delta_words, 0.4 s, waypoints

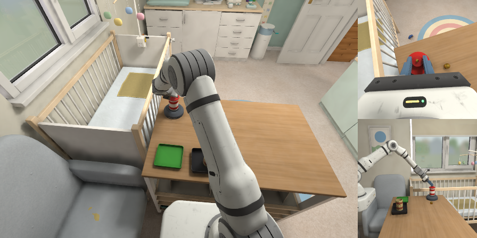R -33 627 750, 24 72 65, 94 0 -34, 28. Base. Head 4 49. Camera 787, 0 75 66, 100 0 0

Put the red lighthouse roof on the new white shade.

R up 1 open 14 B500500500
